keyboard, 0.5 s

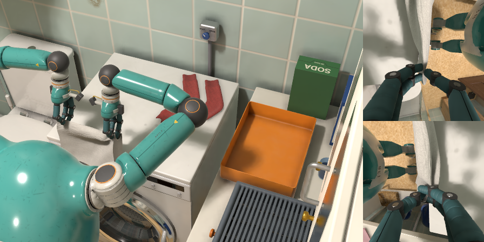R -277 1214 1094, -8 97 -21, 37 23 90, 0, tips 0 -3 145, 12 -3 143, -12 8 147. L -456 1210 1167, -9 98 -20, -38 -22 -90, 0, tips 0 9 144, 12 -6 145, -12 -6 146. Base. Camera 2181, -2 72 69, 100 3 0

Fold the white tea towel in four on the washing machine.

R> d40 f42 w98 k6 j3 L> d41 f41 w97 k6 j2
